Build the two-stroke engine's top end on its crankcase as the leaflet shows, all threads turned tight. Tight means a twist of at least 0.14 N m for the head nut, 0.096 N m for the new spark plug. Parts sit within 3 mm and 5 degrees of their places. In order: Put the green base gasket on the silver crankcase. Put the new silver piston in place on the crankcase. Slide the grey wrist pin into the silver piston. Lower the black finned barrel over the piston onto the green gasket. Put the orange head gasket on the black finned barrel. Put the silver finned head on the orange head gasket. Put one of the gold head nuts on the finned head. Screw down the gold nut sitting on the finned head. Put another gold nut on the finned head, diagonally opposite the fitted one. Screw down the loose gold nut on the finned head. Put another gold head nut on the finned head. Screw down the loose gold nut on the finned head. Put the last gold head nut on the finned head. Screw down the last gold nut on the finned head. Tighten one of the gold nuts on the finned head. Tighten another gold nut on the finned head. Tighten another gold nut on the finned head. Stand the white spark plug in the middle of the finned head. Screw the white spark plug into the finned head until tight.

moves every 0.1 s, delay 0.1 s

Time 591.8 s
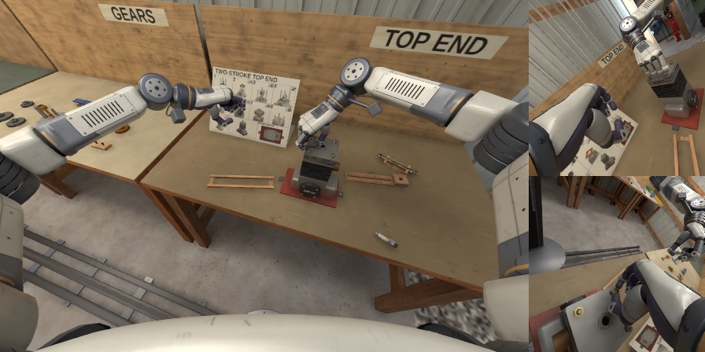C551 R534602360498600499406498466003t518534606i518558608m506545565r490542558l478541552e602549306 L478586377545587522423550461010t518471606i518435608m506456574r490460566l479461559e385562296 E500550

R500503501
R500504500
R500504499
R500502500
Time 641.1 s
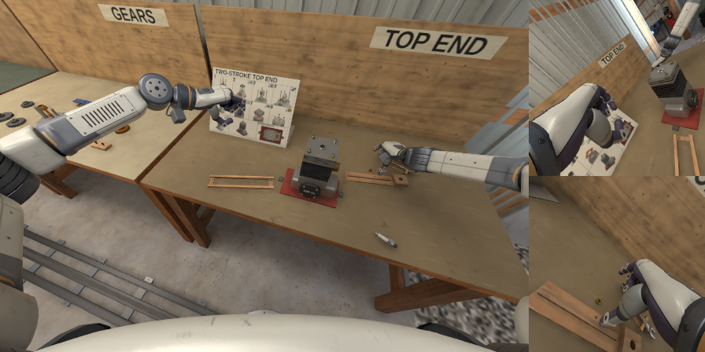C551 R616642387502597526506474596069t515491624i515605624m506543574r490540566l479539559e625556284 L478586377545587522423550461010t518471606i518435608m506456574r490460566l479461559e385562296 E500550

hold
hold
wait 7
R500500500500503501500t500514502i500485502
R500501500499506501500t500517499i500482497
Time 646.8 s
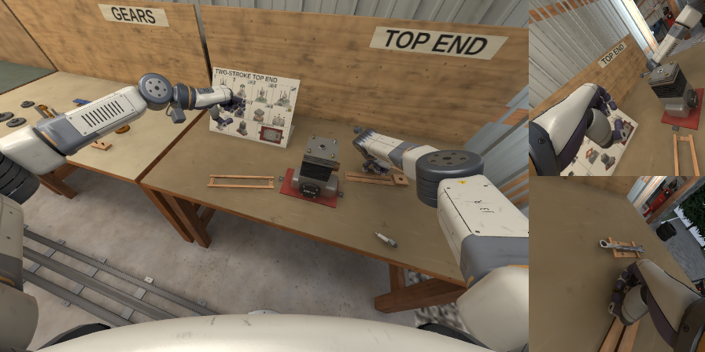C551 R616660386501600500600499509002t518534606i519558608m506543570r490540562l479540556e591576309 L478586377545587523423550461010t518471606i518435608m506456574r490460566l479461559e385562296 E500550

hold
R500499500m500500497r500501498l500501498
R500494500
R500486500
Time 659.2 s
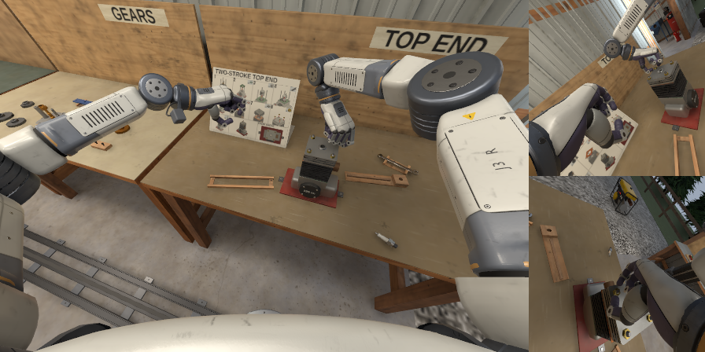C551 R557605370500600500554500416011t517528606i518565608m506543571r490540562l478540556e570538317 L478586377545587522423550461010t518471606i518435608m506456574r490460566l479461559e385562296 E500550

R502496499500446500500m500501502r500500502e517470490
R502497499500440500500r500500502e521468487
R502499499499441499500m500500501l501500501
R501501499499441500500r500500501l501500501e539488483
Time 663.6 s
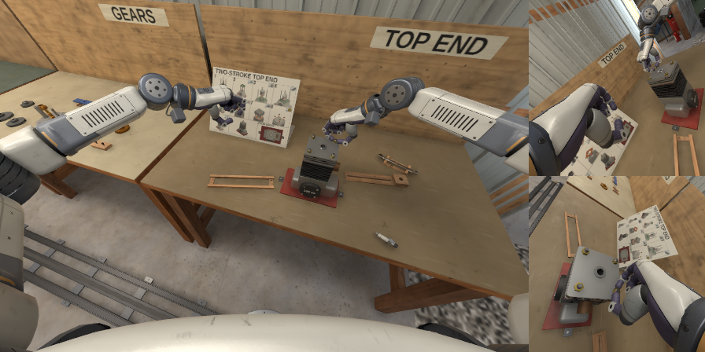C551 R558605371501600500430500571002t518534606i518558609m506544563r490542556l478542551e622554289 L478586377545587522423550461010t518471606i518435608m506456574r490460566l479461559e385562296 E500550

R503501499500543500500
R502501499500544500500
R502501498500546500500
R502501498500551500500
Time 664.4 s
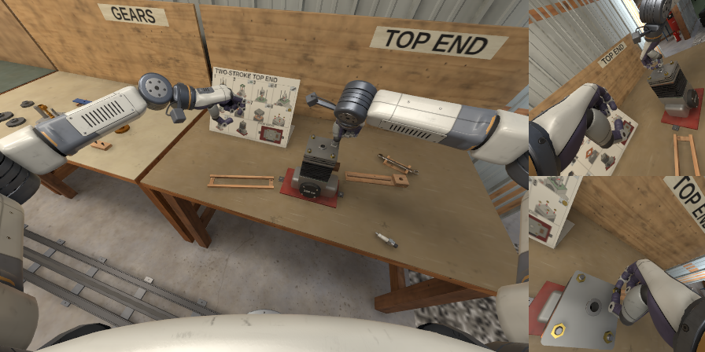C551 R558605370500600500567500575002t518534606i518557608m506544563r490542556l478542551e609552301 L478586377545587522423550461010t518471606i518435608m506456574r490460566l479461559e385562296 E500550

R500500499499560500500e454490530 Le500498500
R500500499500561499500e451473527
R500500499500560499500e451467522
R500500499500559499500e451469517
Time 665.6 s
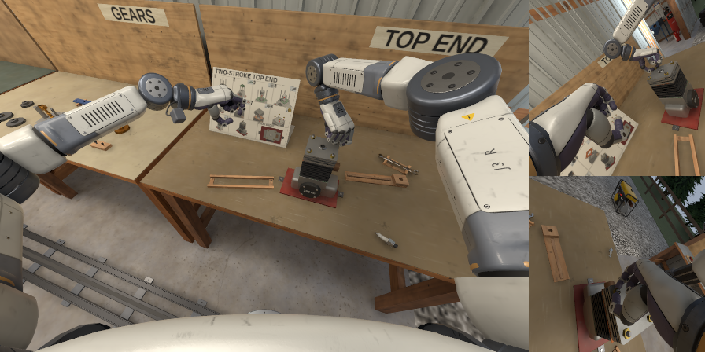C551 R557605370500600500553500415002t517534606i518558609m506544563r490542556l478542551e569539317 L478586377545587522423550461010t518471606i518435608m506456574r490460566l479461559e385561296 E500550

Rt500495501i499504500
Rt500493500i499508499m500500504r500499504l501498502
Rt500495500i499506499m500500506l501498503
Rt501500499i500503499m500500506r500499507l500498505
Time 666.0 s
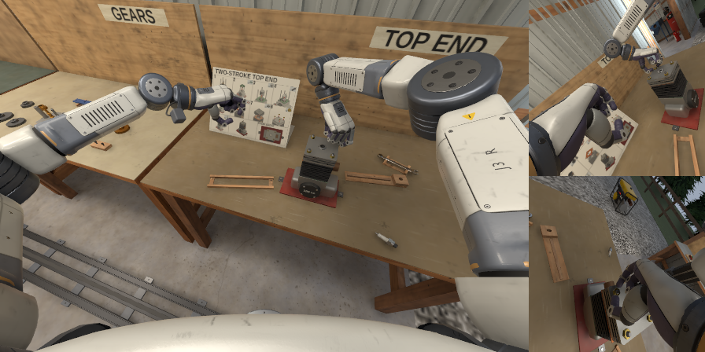C551 R557605370500600500553500415013t517527606i517565608m506544567r490541559l479540553e569539317 L478586377545587522423550461010t518471606i518435608m506456574r490460566l479461559e385561296 E500550

R500500500500499500500t500502500m500500506l500499504
R501499500500481500500t500502500m500500505r500500504
R502497500500458500500r500500502l501500502e511475493
R502497499500444500500r500500502
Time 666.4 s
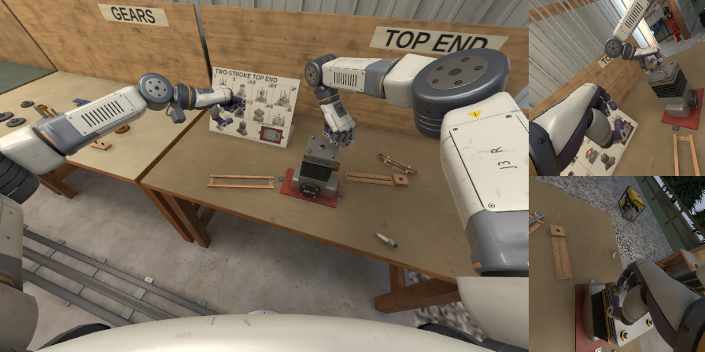C551 R557605370500600500567500426011t517529606i518565608m506544573r490540564l478539557e570537317 L478586377545587522423550461010t518471606i518435608m506456574r490460566l479461559e385561296 E500550

R501498498500441500500l500500502
R501500499499441500500
R501501500499441500500r500500501e540490483
R502501500500440500500e549499480
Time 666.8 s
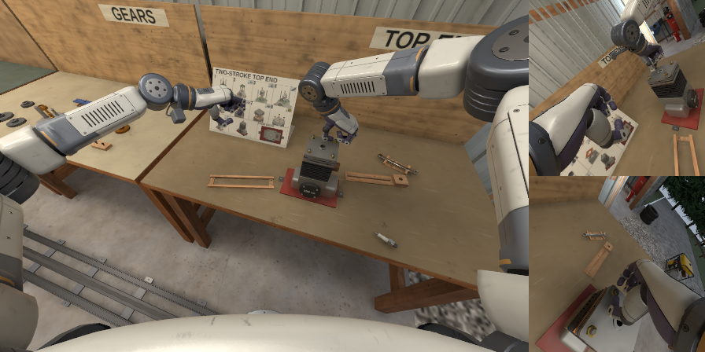C551 R558604370500600499599500511011t517529606i518565608m506544574r490540566l478539559e584525310 L478586377545587522423550461010t518471606i518435608m506456574r490460566l479461559e385561296 E500550

R502500501500441500500
R501500500500441500500e551507473
R500500500500441500500
R500501501500440501500
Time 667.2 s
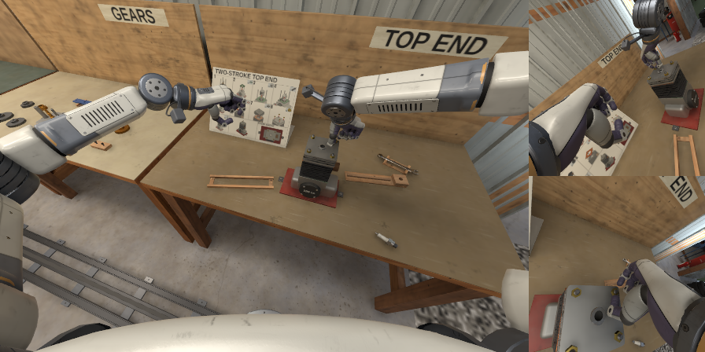C551 R558604370500600499558501582011t517529606i518565608m506544574r490540566l478539559e605528300 L478586377545587522423550461010t518471606i518435608m506456574r490460566l479461559e385561296 E500550

R500500502500441501500e540511469
R501500502501447501500
R501500501501455501500
R501500502500460501500e513506488
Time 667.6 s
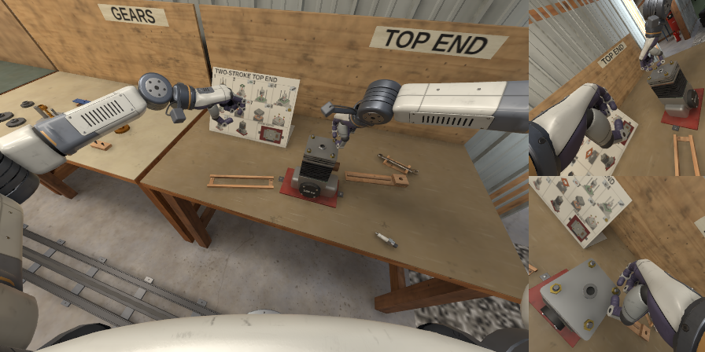C551 R558604371501600500493500600011t517529606i518565608m506544574r490540566l478539559e615531291 L478586377545587522423550461010t518471606i518435608m506456574r490460566l479461559e385561296 E500550

R500501502500463501500
R499500502501464500500e508520497
R500501501500465500500e508535500
R500501501500463500500e504542504
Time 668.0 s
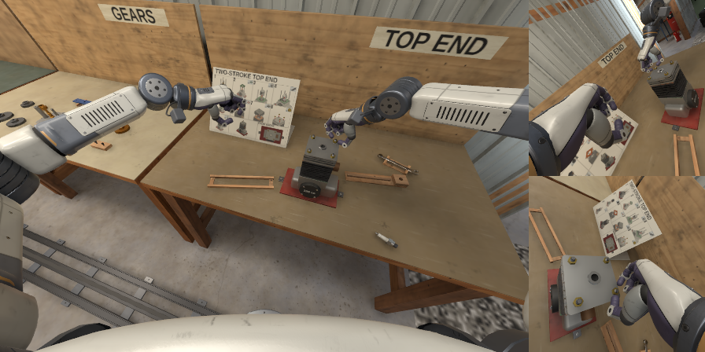C551 R558604371500600500444500583011t517529606i518565608m506544574r490540566l478539559e620536288 L478586377545587522423550461010t518471606i518435608m506456574r490460566l479461559e385561296 E500550

R500501501500459500500e497546510
R499502501500455500500e487544517 Le500500500
R499502500500450500500
R498502500500445500500t500502500i500498500
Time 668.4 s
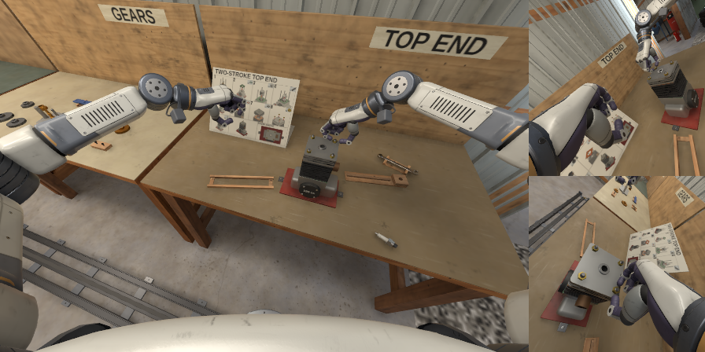C551 R557605371500600500408501538011t517529606i518565608m506544574r490540566l478539559e619554292 L478586377544587523423550461010t518471606i518435608m506456574r490460566l479461559e385561296 E500550

R498501500501457500500t500505500i500495500
R498500500500479500500
Ri501495500
R501499500500500500500i501495500
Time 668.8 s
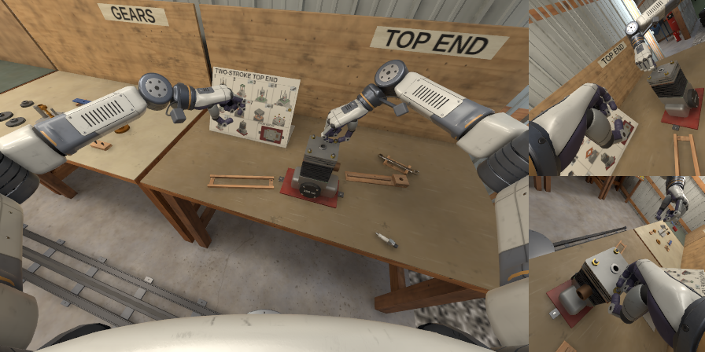C551 R557605371500600500400500491004t517533607i518561608m506544574r490540566l478539559e609558301 L478586377545587522423550461010t518471606i518435608m506456574r490460566l479461559e385561296 E500550

Ri501495500
Rt501498499i500499499
Rt501501498i501497497m500500499r500500499l501500499
Rt501504497i501494496m500500497r500500497l501500497
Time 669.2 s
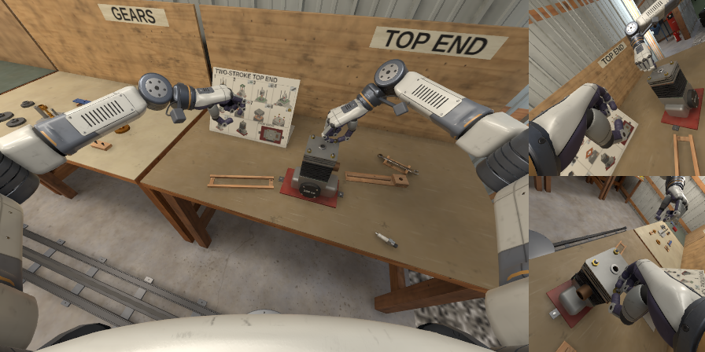C551 R557605371500600500400500491004t518533606i519559608m506544574r490540566l479539559e609558301 L478586377545587522423550461010t518471606i518435608m506456574r490460566l479461559e385561296 E500550

Rt501506497i501493496
Rt500506498i501492496m500500497r500500497
Rm500500497r500500497l501501498
Rm500500497l501501498
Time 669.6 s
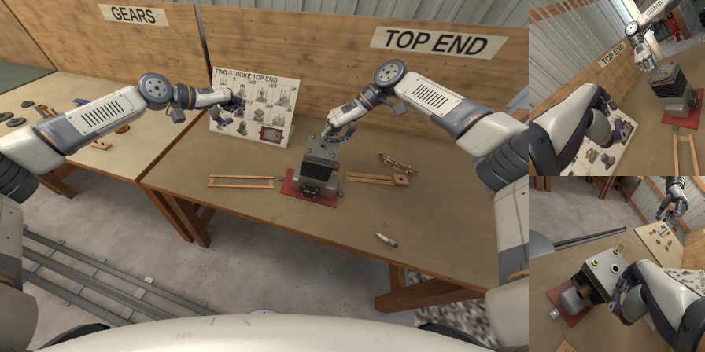C551 R557605371500600500400500491002t518535605i518559608m507544570r490540562l479539556e609558301 L478586377545587522423550461010t518471606i518435608m506456574r490460566l479461559e385561296 E500550

Rm500500497r500500497l500501498
Ri501491496m500500497r500500497l500500498
Rm500500497l500500498
R501500500500507500500i502491496m500500497r500501497l500500498
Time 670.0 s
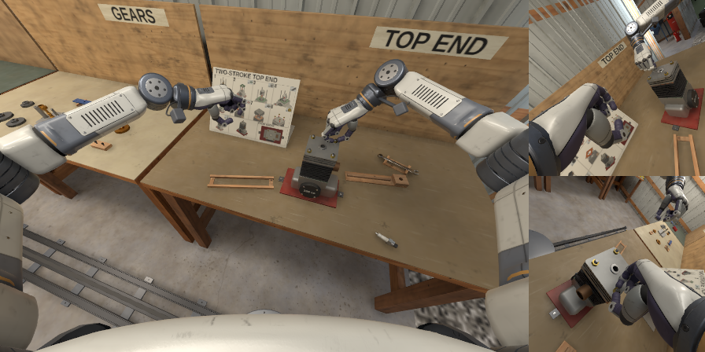C551 R557605371500600500400500491002t518535606i518559608m507544566r491540559l479540553e609558301 L478586377545587522423550461010t518471606i518435608m506456574r490460566l479461559e385561296 E500550

R502501500500528499500
R503501500500547499500m500501498l500501499
R503501499500551500500r499501499
R503501499501547501500e523488476
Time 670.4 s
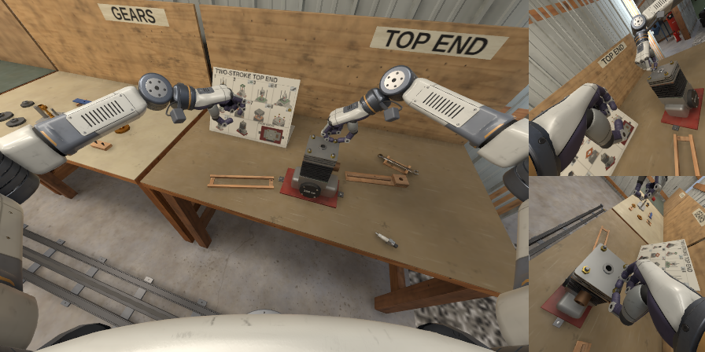C551 R557605371501600500406501534002t518535606i519558608m507545563r491541557l479541552e616558295 L478586377545587522423550461010t518471606i518435608m506456574r490460566l479461559e385561296 E500550

R503501499501544501500
R502501499500543501500r500501499l500501499
R502501499500542500500
R502501498500543500500
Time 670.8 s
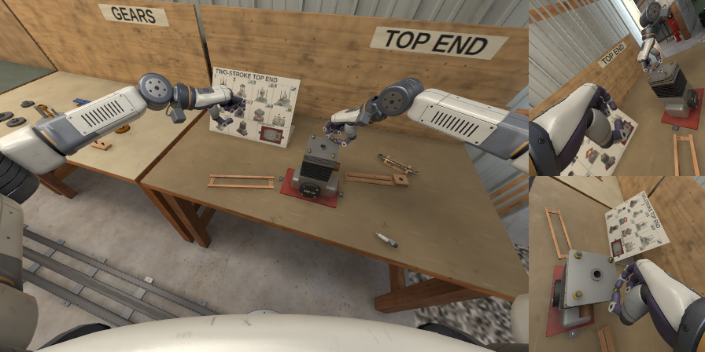C551 R558605371500600500443501582002t518535606i519558608m507545563r490542556l478542551e623553288 L478586377545587522423550461010t518471606i518435608m506456574r490460566l479461559e385561296 E500550

R502502498500545500500
R501502498500547500500
R501502498500552499500
R501502498500557499500
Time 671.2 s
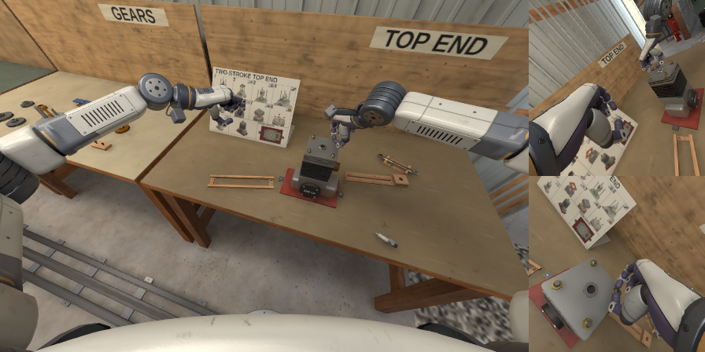C551 R558605371500600500513500599002t518535605i519558608m507545563r490542556l478542551e619551292 L478586377545587522423550461010t518471606i518435608m506456574r490460566l479461559e385561296 E500550

R501501498500561500500
R500501498500561500500e459502534
R500501499500560499500e456501533
R499502499499560499500e453488531 Le500500500
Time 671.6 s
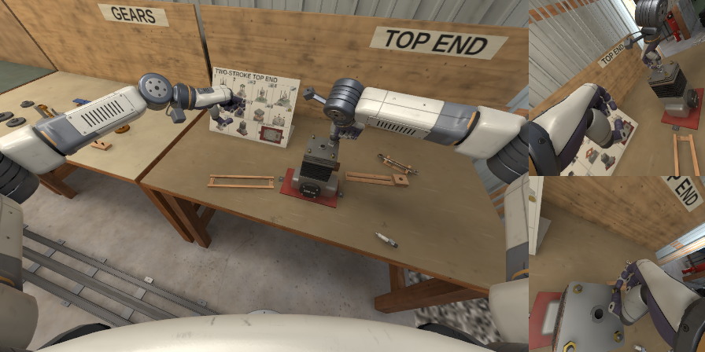C551 R558605370499600500583501556002t518534606i519558608m507545563r490542556l478542551e604552305 L478586377545587522423550461010t518471606i518435608m506456574r490460566l479461559e385561296 E500550

R499502499499561499500e451473526
R499501499499560499500e450466521
R500501500499559499500e450469516
R500501500500558500500e453478513
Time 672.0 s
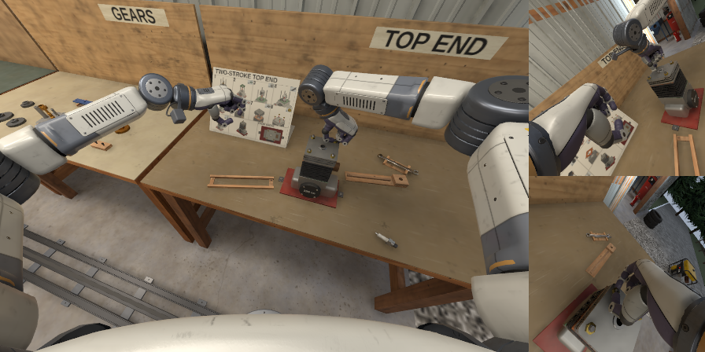C551 R557605370500600499597500474002t518534606i519558608m507545563r490542556l478542551e584540314 L478586377545587522423550461010t518471606i518435608m506456574r490460566l479461559e385561296 E500550

R500500501501549500500
R501500501500538500500e479506506
R501501501500530500500e484507505
R501501501500527500500t501505498i500494496e482498503
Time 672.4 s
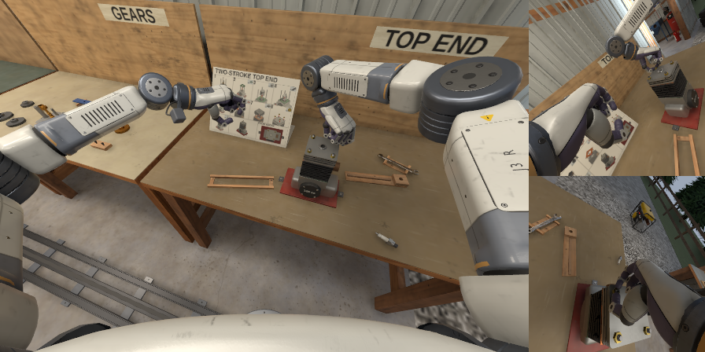C551 R557605370500600500569500428002t517534606i519558608m507545563r490542556l478542551e574540317 L478586377545587523423550461010t518471606i518435608m506456574r490460566l479461559e385561296 E500550

R501501501500517500500t501502499i500498499
Rt500499500i500501500
R501501500500501501500t500496500i500503500
Rt500494501i500505500
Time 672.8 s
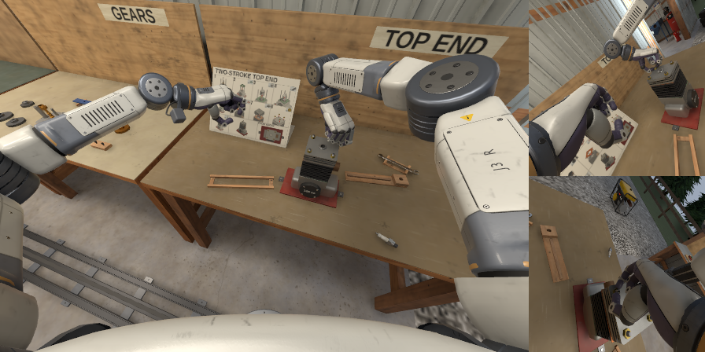C551 R557605370500600500553500415004t517533606i519559608m507545563r490542556l478542551e569539318 L478586377545587522423550461010t518471606i518435608m506456574r490460566l479461559e385561296 E500550

Rt500493502i499507500m500499505r500500503l500498504
Rt500498500m500498507r500499504l500499503
Ri499502499m500498508r500498507l501498506
R500499500500496500500m500500506r500500504l500499502e499494499
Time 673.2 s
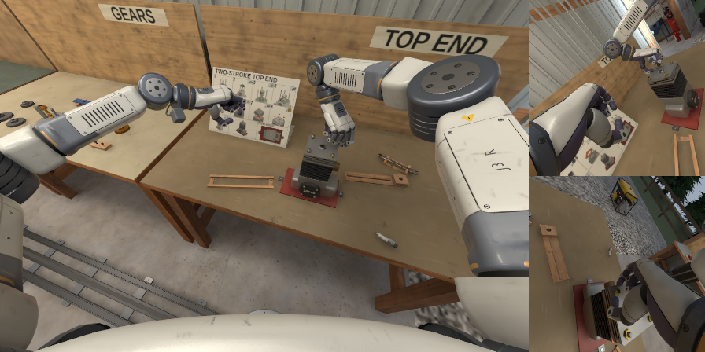C551 R557605370500600500553500415012t517528607i518565608m507543570r490541560l478540554e569539318 L478586377545587522423550461010t518471606i518435608m506456574r490460566l479461559e385561296 E500550

R501498500500477500500r500500504l500500502e504483496
R501497500500455500500m500501502r500500502l500500502
R501497499500443500500r500500502
R501498499500440500500m500500501r500500502e525469485
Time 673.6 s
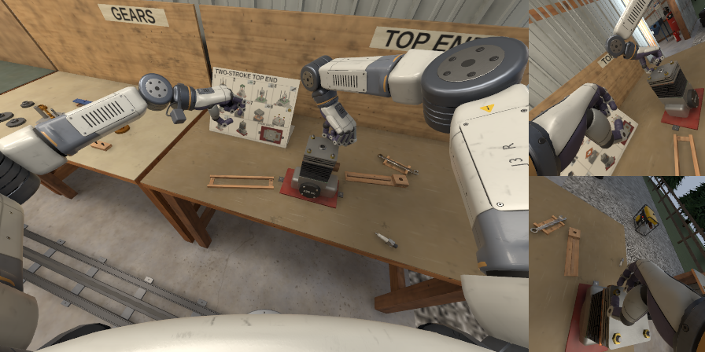C551 R557605370500600500588500453011t517528606i518565607m507544573r490541564l478540557e574531315 L478586377545587522423550461010t518471606i518435608m506456574r490460566l479461559e385562296 E500550

R502500499500440500500l500500502e533478483
R502501499500440500500r500499501e544492482
R501501500500441500500r500499501e550501480
R501500501500441500500l501499501
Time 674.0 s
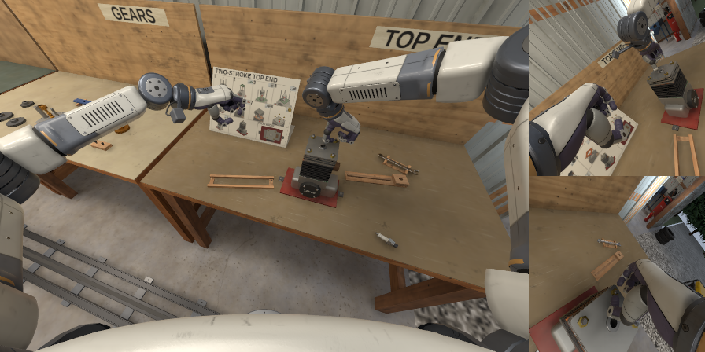C551 R558604370500600500597500526011t517528606i518565607m507543574r490541566l478540559e585525310 L478586377545587522423550461010t518471606i518435608m506456574r490460566l479461559e385562296 E500550

R501500501500441500500e551509473
R500500501500440501500
R500500501500440501500
R501500501500441501500e538508469
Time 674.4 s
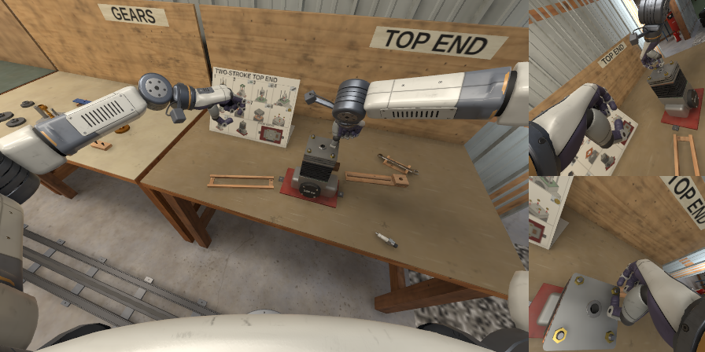C551 R558604370500600499545501589011t517528606i518565607m507543574r490540566l479539560e606528299 L478586377545587522423550461010t518471606i518435608m506456574r490460566l479461559e385562296 E500550

R501500501501449501500
R500500502501457501500
R500501502500461501500
R500501502500463500500
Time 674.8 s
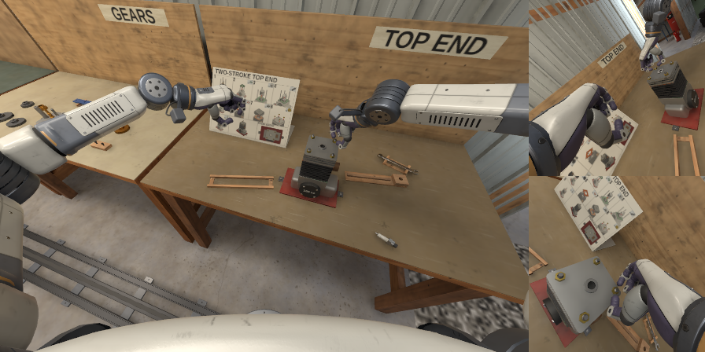C551 R558604371500600500477500597011t517528606i518565607m507543574r490540566l479539560e618532289 L478586377545587523423550461010t518471606i518435608m506456574r490460566l479461559e385562296 E500550

R500500502500464500500e508521497
R500501501500465500500e507533500
R500501501500463500500e503543505
R500502501500459500500e496546511
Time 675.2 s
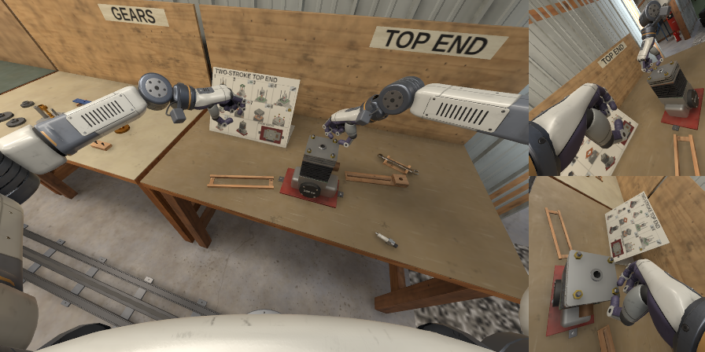C551 R557604371501600500428501569011t517528606i518565607m507543574r490540566l479539560e621545289 L478586377545587523423550461010t518471606i518435608m506456574r490460566l479461559e385561296 E500550

R499502501500456500500e486542517 Le500501500
R499502500500450500500
R498501500500446500500t500503500i500497500
R498500500500460501500t501505500i501495500
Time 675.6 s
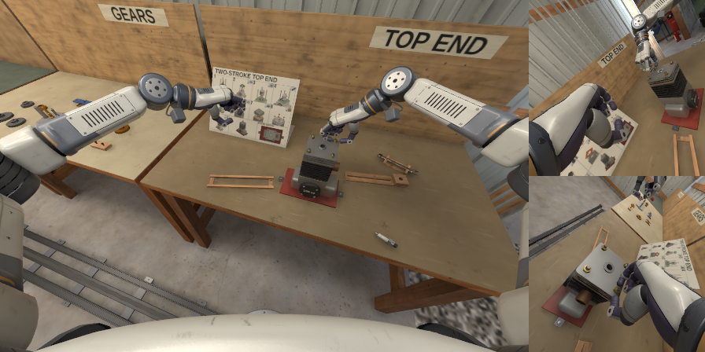C551 R558605371500600500402501517011t517528606i518565607m507543574r490540566l479539560e616557295 L478586377544587522423550461010t518471606i518435608m506456574r490460566l479461559e385562296 E500550

R498500500500481501500
Rt500503500i500495500
Ri500495500
Rt500502500i500498500
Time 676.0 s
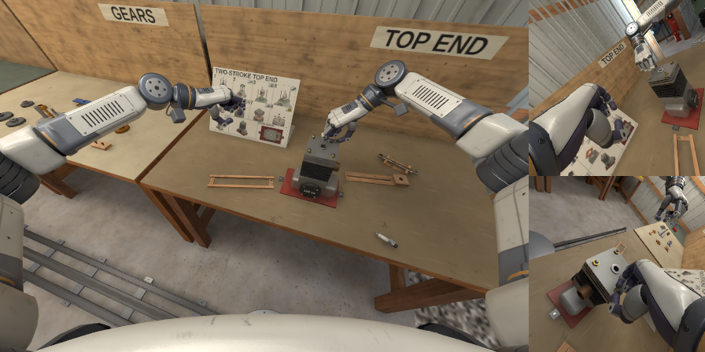C551 R557605371499600500400499491003t517533606i518560608m507543574r490540566l479539560e608558301 L478586377545587523423550461010t518471606i518435608m506456574r490460566l479461559e385562296 E500550

Rt500502500i500501500
hold
Rt500501499i501496498r500500499l500501499
Rt500503498i501492497m500500497r500500497l500500498
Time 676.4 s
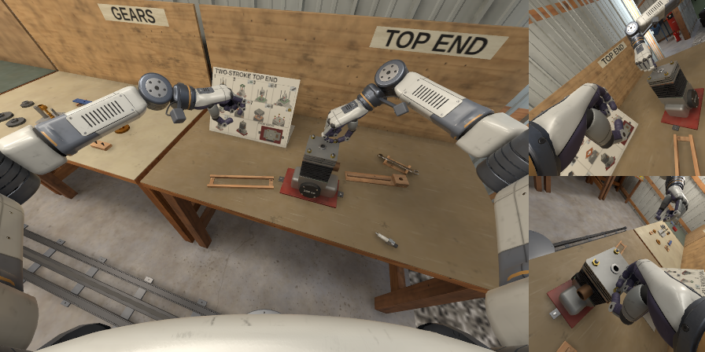C551 R557605371500600500400500491003t518535607i518561608m507543574r490540566l479539560e609558301 L478586377545587522423550461010t518471606i518435608m506456574r490460566l479461559e385562296 E500550

Rt501506496i502490495l501500497
Rm500500497r500500497l501500497
Rt501507497i502491496m500500497r500500497
Rm500500497r500500497l500500497
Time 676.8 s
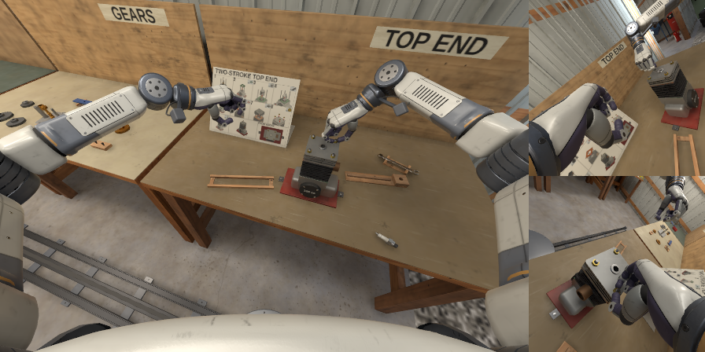C551 R557605371500600500400500491002t518535606i519558608m507544570r490540562l479539556e609558301 L478586377545587522423550461010t518471606i518435608m506456574r490460566l479461559e385562296 E500550

Rm500500497r500500497
Rm500500497r500500497l500500498
R501501500500508499500m500500497r500501497l500501498
R502501500500530499500
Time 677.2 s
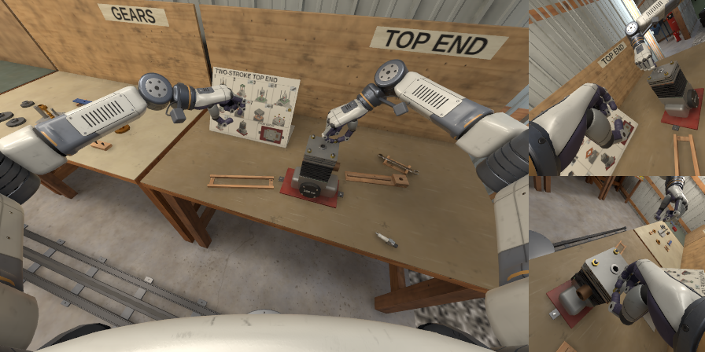C551 R557605371500600500400500495001t518535606i519558608m507544566r491540559l479539553e610558301 L478586377545587522423550461010t518471606i518435608m506456574r490460566l479461559e385562296 E500550

R503501500500548499500m500500497l500501498e533492470
R503501500501551500500m500501498r499501498
R503501500501547501500e523484476
R503502500501544501500
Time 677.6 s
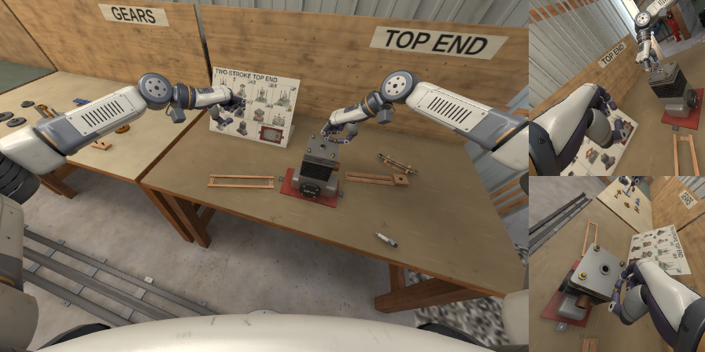C551 R557605371501600500418501557002t518535606i519558609m507544564r490541557l478540552e621554290 L478586377545587522423550461010t518471606i518435608m506456574r490460566l479461559e385562296 E500550

R503502499500542501500m500501499r500502499l500501499
R502501499500541500500e503486496
R502502499500541500500
R502502499500542500500
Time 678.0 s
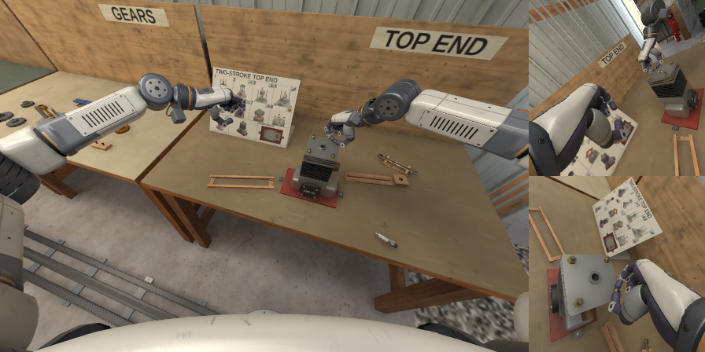C551 R558606371500600500464500593002t518535606i519558609m507545563r490543556l478541551e623549287 L478587377545587523423550461010t518471606i518435608m506456574r490460566l479461559e385562296 E500550

R502502499500544500500e488493513
R502502498499550499500 Le500499501
R502501498499557499500
R501501499500560499500
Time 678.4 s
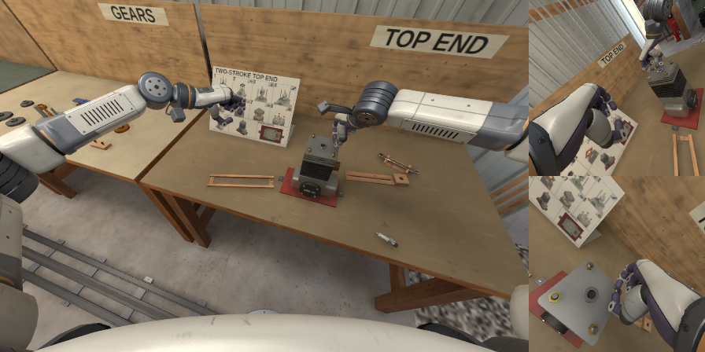C551 R558605370500600499532501595002t518535606i519558609m507545563r490543556l478541551e616545295 L478585377545587523423550461010t518471606i518435608m506456574r490460566l479461559e385561296 E500550

R501501498500561499500
R500501499500560500500e456503533
R500501499500559500500e454499530
R499501499499560499500e451486526
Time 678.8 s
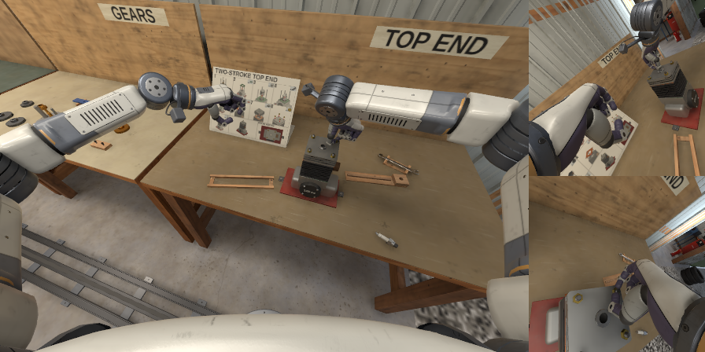C551 R558605370499600500592500539003t518534606i519557608m507545563r490543556l478541551e599546308 L478586377545587522423550461010t518471606i518435608m506456574r490460566l479461559e385561296 E500550

R499501499499560499500e449474521
R500501499500560500500e449471517
R500500500501559500500e455484513
R500500501500545500500e468498509
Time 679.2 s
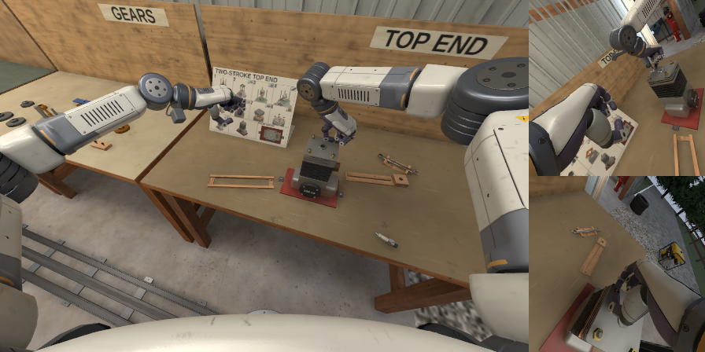C551 R557605370500600500594500466003t518534606i519557608m507545563r490543556l478541551e583538314 L478586377545587523423550461010t518471606i518435608m506456574r490460566l479461559e386561296 E500550

R500500501500530500500
R501500501500522501500
R500500500501520501500
R500500500501520500500e493504502
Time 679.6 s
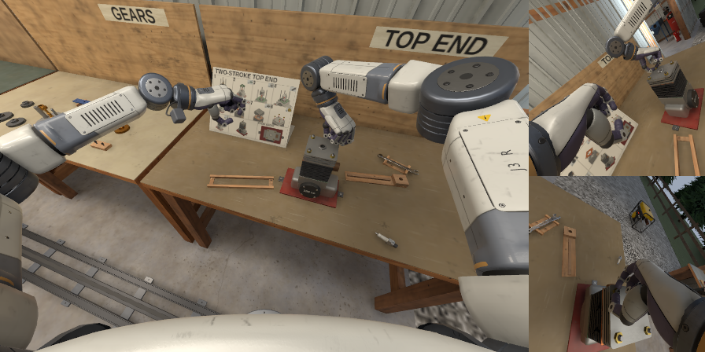C551 R557605370500600500567500426003t517534606i519557609m507545563r490543556l478541551e573540317 L478586377545587522423550461010t518471606i518435608m506456574r490460566l479461559e385561296 E500550

R500501500500518500500t501506497i500494496e486495502
R500500501500512500500t500502499i500498499e487493501
Rt500499500i500501500
R501500500t500497500i501503500
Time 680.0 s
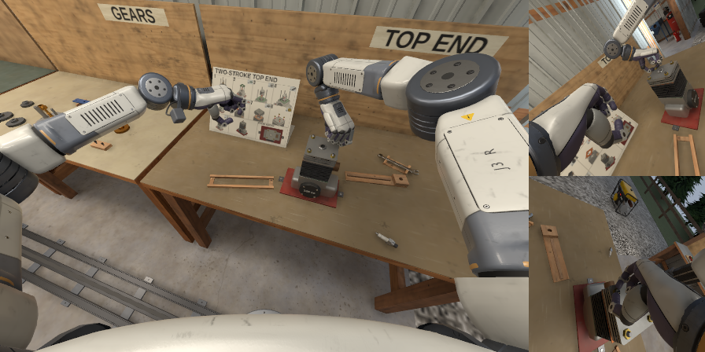C551 R557605370500600500553500415003t517534606i519558609m507545563r490543556l478541551e569539318 L478586377545587522423550461010t518471606i518435608m506456574r490460566l479461559e385561296 E500550

Rt500495500i500505500
Rt500493501i499507499m500499505r500499502l500499501
Rt500496500m500499506r500498506l501498505
Rt500499500m500500506r500499505l500499504
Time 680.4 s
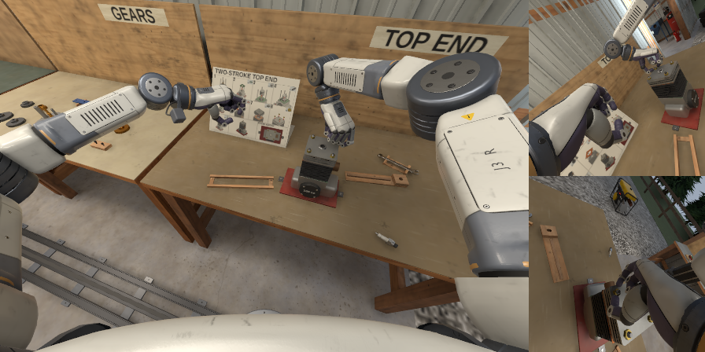C551 R557605370500600500553500415013t517527607i518565608m507544567r490542558l478540552e569539318 L478586377545587522423550461010t518471606i518435608m506456574r490460566l479461559e385561296 E500550

R499500500500498500500t500502500i499500500m500500506r500499503l501499506
R500499500500479500500t500502500m500499505r500498504
R501497500500457500500m499499504l501499504e511473492
R502496499500443500500r500499503l500500502
